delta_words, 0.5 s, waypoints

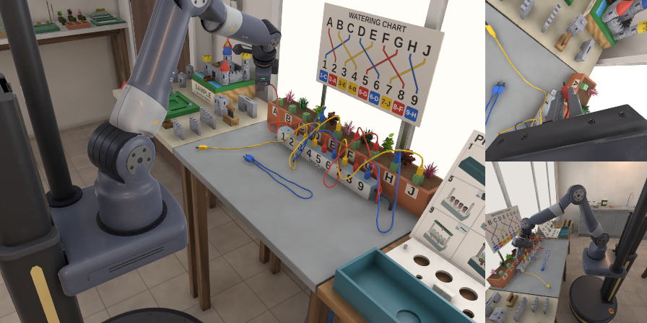R 70 504 1283, 1 86 52, 6 -52 85, 12. Base. Camera 1532, 1 53 85, 100 -1 0

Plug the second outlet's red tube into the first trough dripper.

R right 51 down 28 away 87 tipnear 9 ccw 18 tipright 29 close 12 B500500500
